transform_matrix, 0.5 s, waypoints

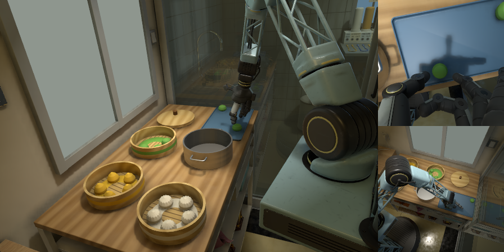R 553 -425 78, 21 -4 -98, -1 -100 3, 53, tips 0 -38 176, 30 126 156, 0 38 178, -30 -25 119. Camera 11 672 654, 55 -70 -45, -81 -58 -8
matrix: 0.978 -0.011 0.210 0.553 -0.004 -0.999 -0.035 -0.425 0.211 0.033 -0.977 0.078; gripper: 0.053; thumb: 0.000 -0.038 0.176; index: 0.030 0.126 0.156; middle: 0.000 0.038 0.178; ring: -0.030 -0.025 0.119

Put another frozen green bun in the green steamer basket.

matrix: 0.978 -0.011 0.210 0.554 -0.003 -0.999 -0.034 -0.425 0.211 0.033 -0.977 0.032; gripper: 0.054; thumb: 0.000 -0.039 0.176; index: 0.030 0.125 0.156
